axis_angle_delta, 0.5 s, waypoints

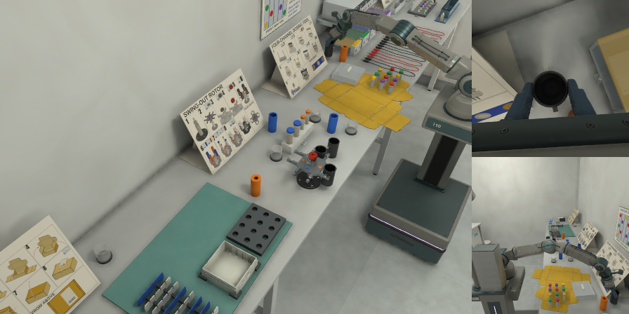R -161 -781 910, -14 -45 -88, -97 26 2, 47. Base. Camera 1920 58 2083, -59 -43 -69, -58 81 -1

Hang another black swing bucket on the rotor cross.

position: 0.0 5.0 16.5; rotation: -0.69 0.70 0.18 0.1; gripper: 4.1
base: 0.0 0.0 0.0
